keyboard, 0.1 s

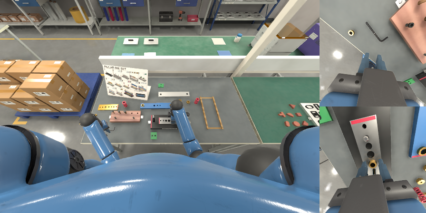R 104 789 332, 0 100 0, 0 0 100, 34. L -381 750 220, 0 100 0, 82 0 57, 23. Base. Head 0 60. Camera 848, 0 87 50, 100 0 0

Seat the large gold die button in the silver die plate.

-
